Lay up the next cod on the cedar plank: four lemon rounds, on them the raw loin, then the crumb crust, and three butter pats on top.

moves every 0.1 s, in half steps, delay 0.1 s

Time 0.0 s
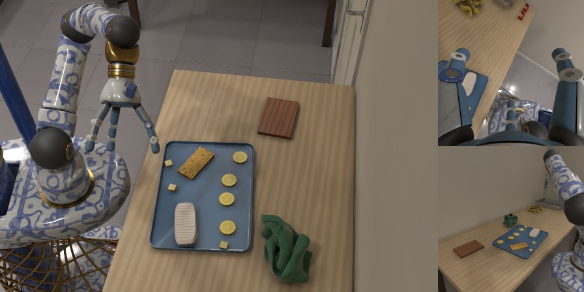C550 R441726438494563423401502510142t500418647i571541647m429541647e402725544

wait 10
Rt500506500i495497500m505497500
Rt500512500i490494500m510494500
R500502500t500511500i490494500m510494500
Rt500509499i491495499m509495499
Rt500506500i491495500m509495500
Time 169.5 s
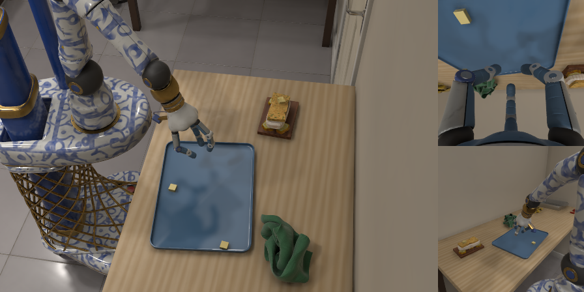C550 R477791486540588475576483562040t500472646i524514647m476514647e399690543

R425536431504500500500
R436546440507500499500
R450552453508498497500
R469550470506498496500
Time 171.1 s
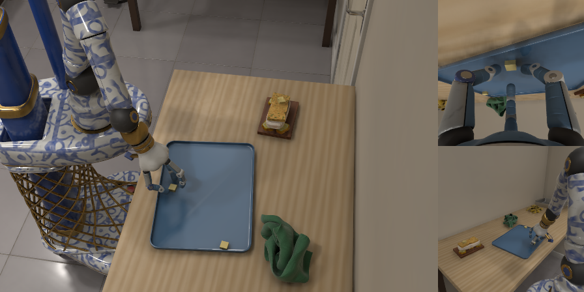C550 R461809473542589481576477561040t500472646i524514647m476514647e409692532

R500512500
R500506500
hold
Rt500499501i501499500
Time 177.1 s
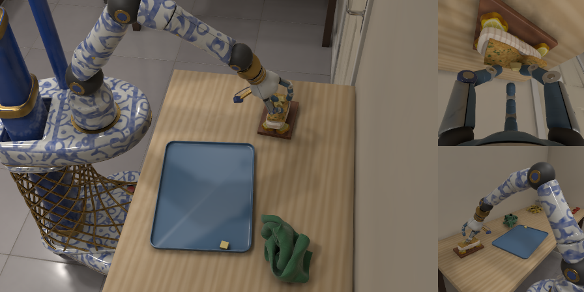C550 R541794536550585514517474595038t500473647i523514647m476513647e437702536

R475472442494516504500m500501500
R470476427491524505500
R467482419491532507500
R466488416491536505500
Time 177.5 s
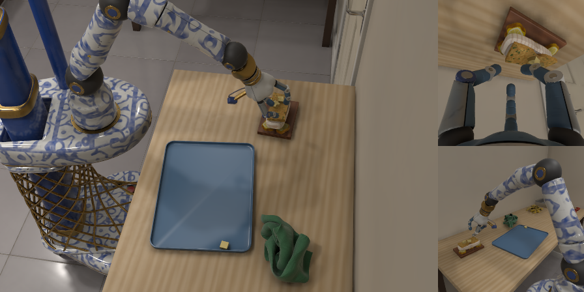C550 R535789523549587504530479593040t500472647i524514647m476514647e432699537

R467490419493538501500
R467492423496538498500
R469494426501538498500
R472498427503536497500
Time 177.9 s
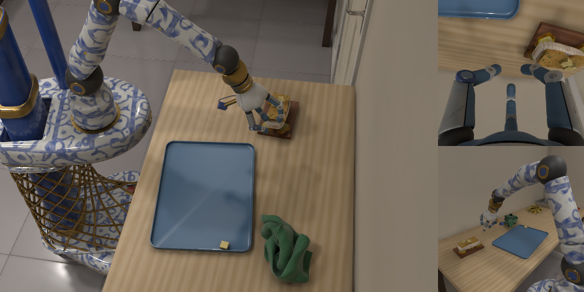C550 R528787506548587488554481582040t500472647i524514647m476514647e429697539

R474498428504536495500
R472500432507536494500
R472500434509536495500
R472500432509536493500
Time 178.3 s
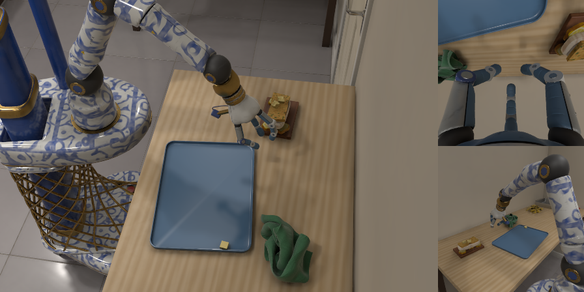C550 R523786491547586480572476565040t500472647i524514647m476514647e428697537

R474502433511536494500
R474502434511536494500
R475504435509534493500
R475504435509534493500
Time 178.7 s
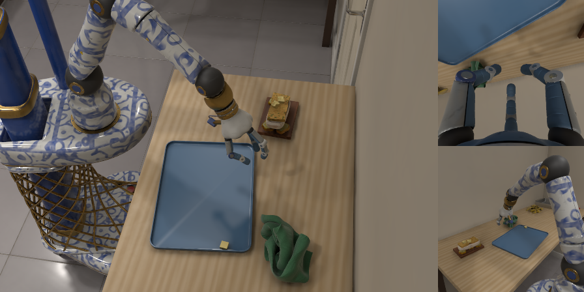C550 R517787477545586475585468542040t500472647i524514647m476514647e429698534

R474504434509536493500
R474506434509536495500
R474506433509536495500e520512489
R475508431508536497500e527516488
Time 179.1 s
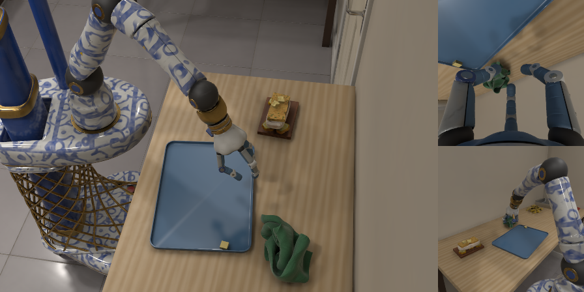C550 R512788463541586470591462517040t500472647i524514647m476514647e432700531

R472510432507536499500
R473512430504536502500
R473514430502536505500
R475518431499536508500
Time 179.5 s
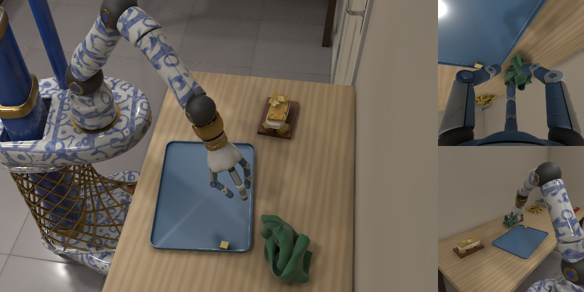C550 R506790448533587464592462490040t500472647i524514647m476514647e438705528

R475522431493536510500
R476528433490534513500
R479532437487532514500
R481538446487528514500
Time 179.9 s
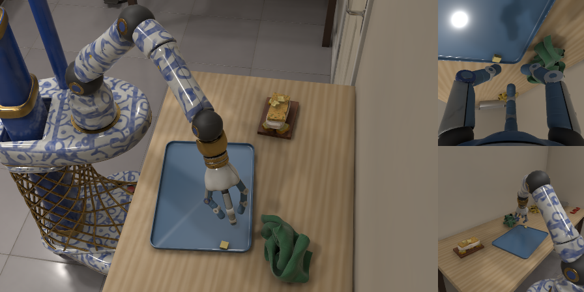C550 R500796433515588454589468469040t500472647i524514647m476514647e450714525

R487542460487522514500
R491542475491514511500
R495538487493508506500
R497522497
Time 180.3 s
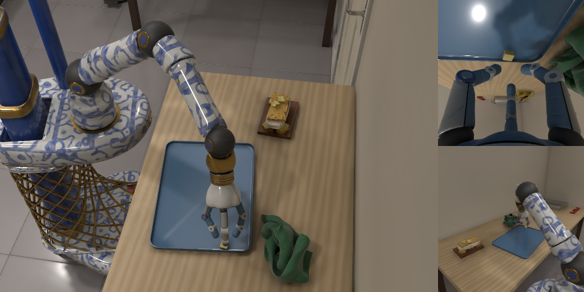C550 R497804425501585447587473458040t500472647i524514647m476514647e458724524

R500508500
hold
R500500500
hold
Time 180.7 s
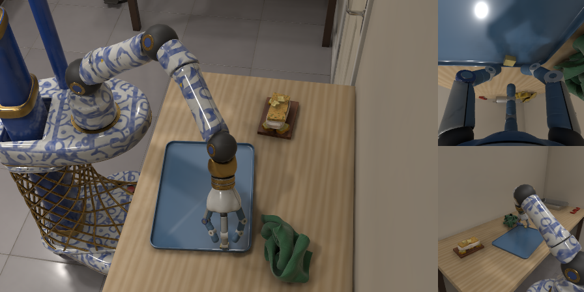C550 R497806425500584446587473458040t500472647i524514647m476514647e458724525

R497506501
R496514500
R498518499
R498518499
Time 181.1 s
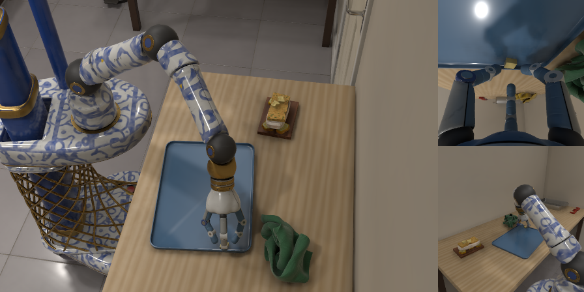C550 R497808425500584446587473458040t500472647i524514647m476514647e459725524

R500516500
R500510500
R500506500
hold
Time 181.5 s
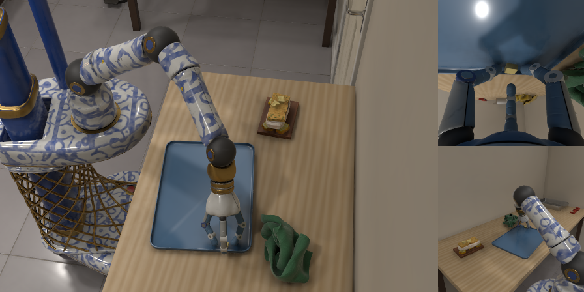C550 R496810425500584446587473458039t500473646i524514647m476514647e459726524

R502504501
hold
Rt500501501i497498500m503498500
Rt500507501i492495500m507495500
Rt500511500i490494500m510494500
Rt500502499i497498499m503498499
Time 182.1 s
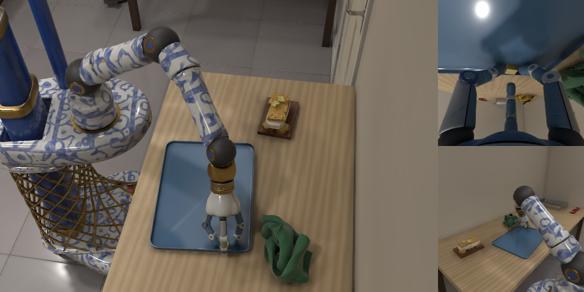C550 R496811425500584446587473458025t500480647i518510647m482510647e460726524

Rt500502499i497498498m503498498
Rt500502499i497498498m503499499
Rt500503500
R500500500i497498500
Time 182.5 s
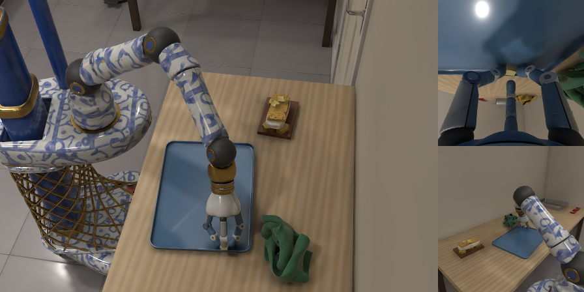C550 R497811425500584446587473458020t500482646i516510646m486509646e460726524

R500502500
hold
hold
hold
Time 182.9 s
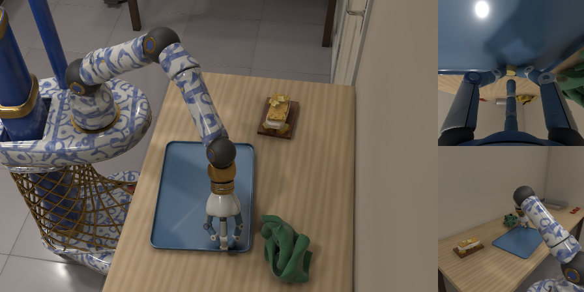C550 R496811425500584446587473458018t500483646i514509646m486508646e460726524

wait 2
R500498500
R500492500
R500482500
R501472503
R504460510502498496500
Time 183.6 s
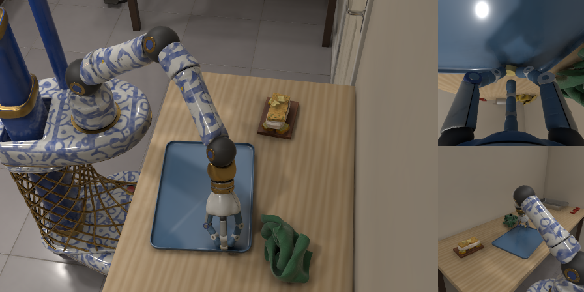C550 R497809425500584446587473458018t500482646i514509646m486508646e459724525

R508450523503496493500
R513446540509490484500
R520446556512486477500e446438519
R525452569514482473500
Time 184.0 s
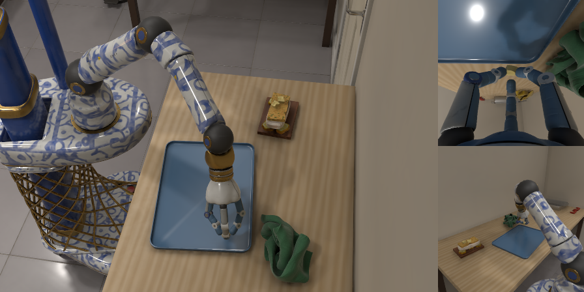C550 R499799431510586450586467461017t500482646i514509646m486508646e451714528

R530460582515480474500
R533468590515478476500
R536474594514478478500
R539478597512478483500
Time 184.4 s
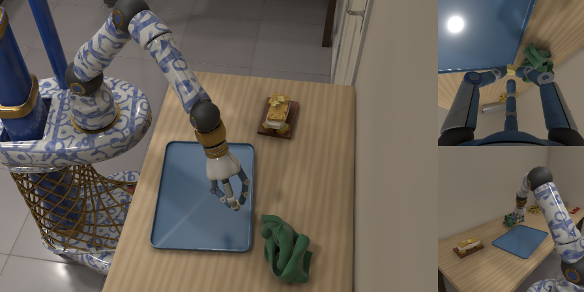C550 R506791449532586461584455470017t500482646i514509646m486508646e437703532

R538482599509478489500
R540488600507478494500
R540492600504478500500
R540494600504480502500
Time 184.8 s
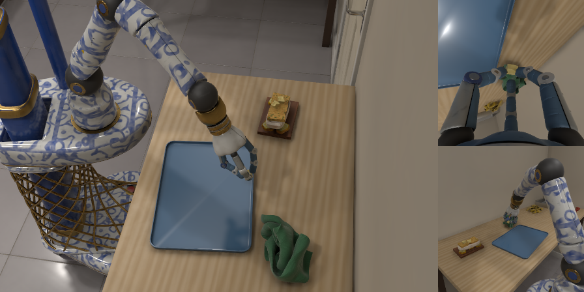C550 R515787470543585472585451481017t500482646i514509646m486508646e432699537

R540494600502480501500
R540498600499480502500
R540502600498482504500
R541504602494486508500
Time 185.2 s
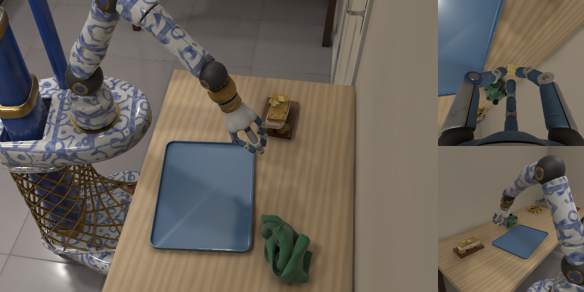C550 R523787491546586478587452493017t500482646i514509646m486508646e431698543

R541506602488488512500
R543510603482490516500e535522571
R542516600480492517500e542530581
R539520593475496518500
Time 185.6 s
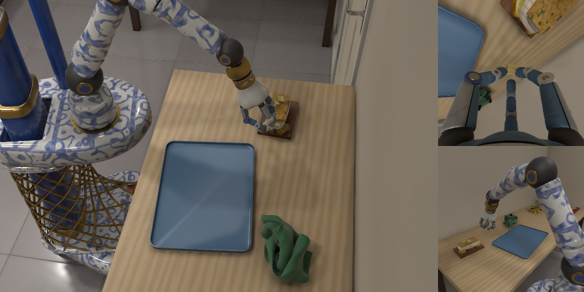C550 R532789513539588473592460505017t500482646i514509646m486508646e438702557

R533522581475498518500
R525524563479500515500
R518526545483500510500
R511526526490500504500
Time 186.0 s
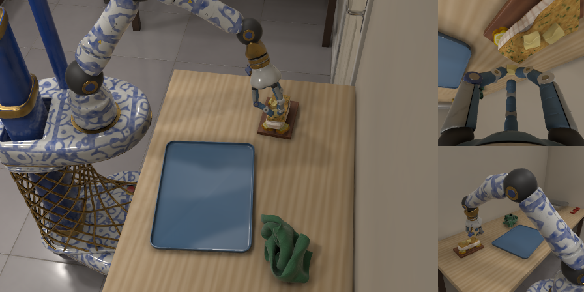C550 R538793528530586459595473511017t500483646i514509646m486508646e445711571

R505522513
R501512503
hold
hold
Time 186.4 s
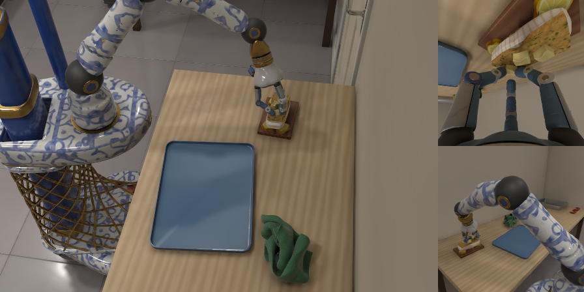C550 R539797530529585457596474512017t500483646i514509646m486508646e447712573

R500500500
R500502500t500494500i506502500m494503501
R500500500t500481501i517509501m483510502
Rt500474501i524513501m476513501
R500492500t500480500i520511500m480511500
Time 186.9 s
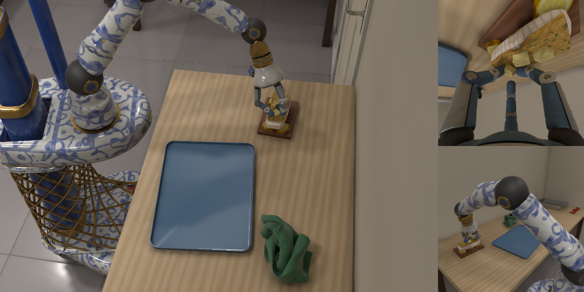C550 R539797530529585457596474512041t500470647i524514647m476514647e447712573

R500488500i511507499
R498476499
R496464498
R491450501503500499500
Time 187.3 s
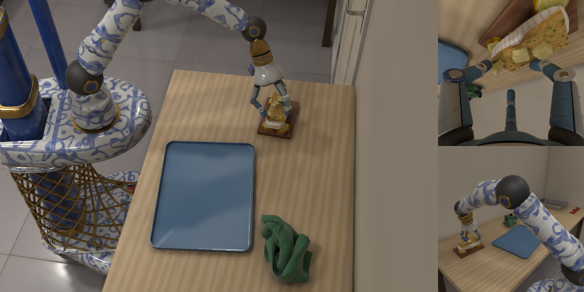C550 R538794530529585457596474512074t500455647i539523646m461523647e445711572

R485440500506498496500
R476434501514496493500
R467436501523494488500
R461444501528492486500
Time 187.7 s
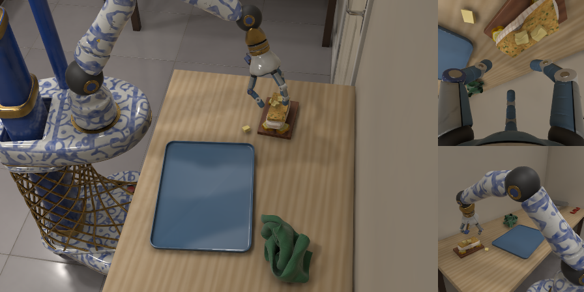C550 R535781531533587464594469512075t500455647i539523646m461523647e435702566

R456450501529492484500
R454454502528492486500
R446458503527492488500
R444464504522494490500
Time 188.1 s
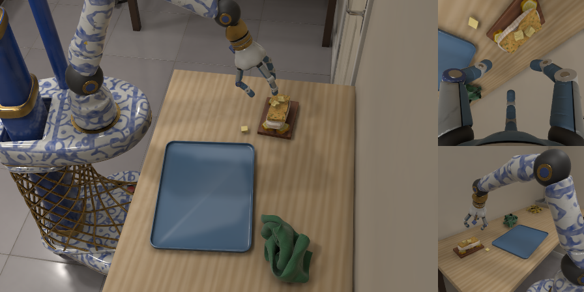C550 R526771532545588483590457510075t500455647i539523646m460523647e418693554

R444470504517496492500
R455476505510498496500
R466484503
R481492503
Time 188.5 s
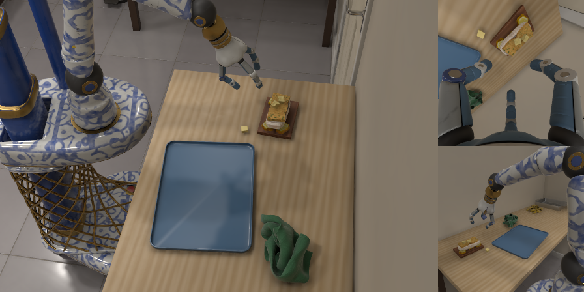C550 R515765533550586494587451507075t500455647i539523646m460523647e405690548

hold
hold
hold
R501482498500498500500t500506500i495497500m505497500
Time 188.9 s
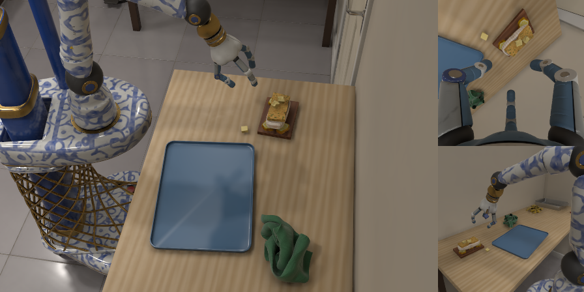C550 R514765533549587494587451507075t500455647i539523646m460523647e405690548

R500466496498496499500t500511500i491494500m510494500
R500472485494488499500t500512500i490494500m511494500
R503494477490482502500t500511500i490494500m511494500
R505528478486474503500t500505500i496498500m505497500
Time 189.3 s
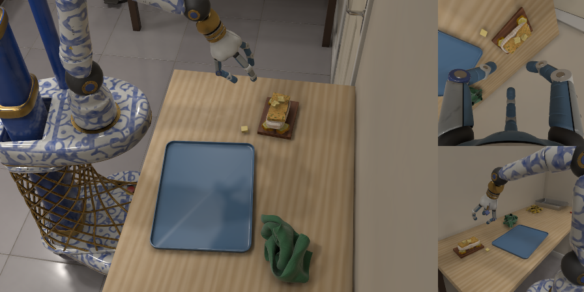C550 R514760531550586494586451514053t500466647i530518647m470517647e404690547

R502558486484470502500t500504500i496498500m504497500
R500568489482468501500t500504499i496498499m504497498
R501568494482468501500t500510497i489493496m512493495
R502566496481468503500t500501500i499499500m502499500
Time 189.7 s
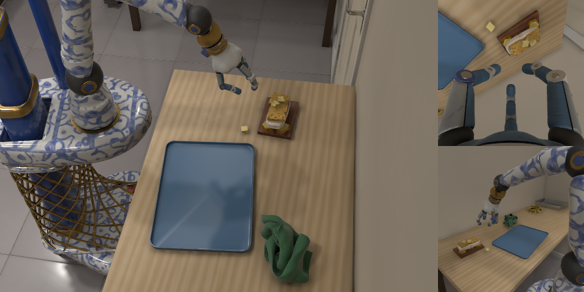C550 R514771528549587495581456538039t500473646i525514646m476513646e409691549

R502564496483468504500t500497501m497502502
R502564496484468502500
R501566498482468501500
R498568499482468501500
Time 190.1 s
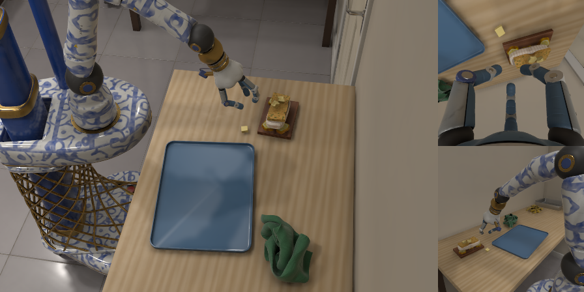C550 R515785527549587496571463560039t500473646i524514646m476513647e416692550

R500570500484468502500
R501570498486472503500
R501568498487476501500
R500558500489482500500
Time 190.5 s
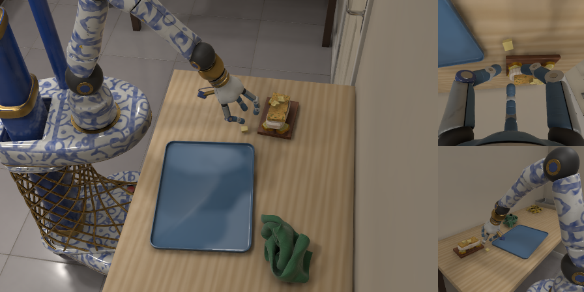C550 R515800527548587496556472578040t500472647i524514646m476514647e424695548

R500544500494490499500
R500526500497494501500
hold
hold
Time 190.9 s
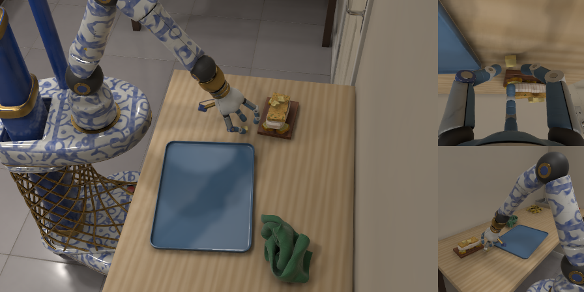C550 R515808527548587496550476583040t500472647i524514646m476514647e428696546

hold
hold
R497504501
R497510503
R497516501
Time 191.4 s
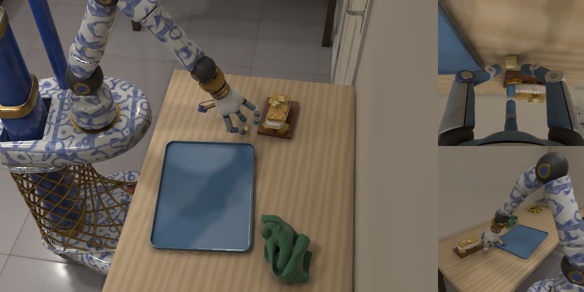C550 R514808528548587496550476583040t500472647i524514646m476514647e428696546

R500516500
R500514500
R500512500
hold
